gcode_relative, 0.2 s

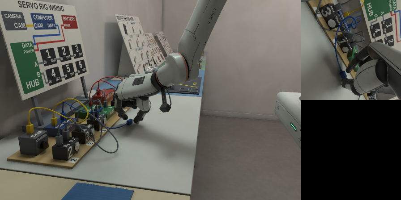R 657 -66 32, 19 -53 -83, 98 5 20, 3, tips 30 46 177, 30 87 177, 8 53 98, -14 52 85, -30 52 79. Base. Camera 402 775 344, 21 -94 -28, -98 -22 1

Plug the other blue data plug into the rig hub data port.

G91 G1 X0.5 Y0.0 Z-0.4 A-0.6 B0.2 C0.0 S1.9
M100 (index) 0.0 -1.1 -0.5
